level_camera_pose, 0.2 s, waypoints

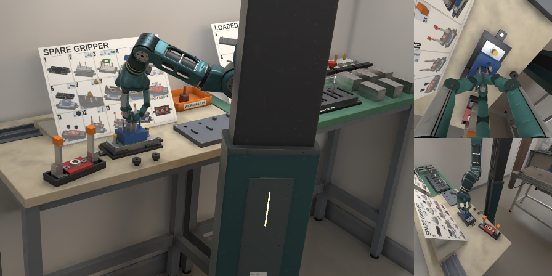R -169 716 1650, 0 100 0, 60 0 -80, 4, tips 0 -10 152, 9 5 152, -9 5 152. Base. Camera 821, 3 42 91, 100 -8 0
R458679662500600500560500420004t500500500i500500500m500500500 B500500500

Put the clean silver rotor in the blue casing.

R458680663500600500560500420001t500514493i481489487m519488487
